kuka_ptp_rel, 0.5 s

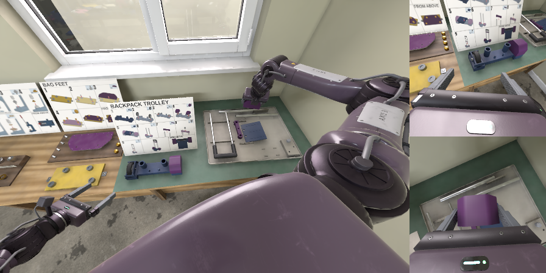R joints 79 83 -87 92 -64 -25 -41, 502 -566 204, 33 -36 -87, -70 -71 2, 88. L joints 28 88 -70 115 -3 11 -122, 449 253 142, 55 -61 -57, -74 -67 0, 110. Torso joints 759. Base. Head -30 54. Camera 117 -38 711, 51 -29 -81, -50 -87 0

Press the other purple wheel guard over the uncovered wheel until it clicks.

R: PTP_REL {A1 6.59, A2 -5.86, A3 -2.42, A4 10.83, A5 -4.60, A6 4.09, A7 -2.79}
R: GRIP(78.2)
L: PTP_REL {A1 -0.06, A2 -0.05, A3 -0.05, A4 -0.04, A5 0.09, A6 -0.01, A7 -0.07}
